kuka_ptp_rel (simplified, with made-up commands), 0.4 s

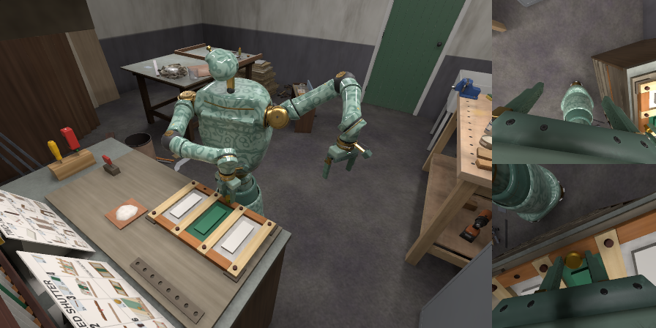R joints 91 -10 -84 75 119 -116 -32, 435 127 69, -1 0 -100, 43 90 0, 41. L joints 41 131 -39 113 149 -91 67, 283 538 217, 0 0 -100, 70 -71 0, 110. Torso joints 284. Base. Camera 1123 444 827, -75 -26 -61, -34 94 1

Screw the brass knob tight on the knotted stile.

R: PTP_REL {A1 -0.11, A2 0.32, A3 0.19, A4 0.60, A5 -0.46, A6 0.05, A7 -1.34}
R: GRIP(21.4)
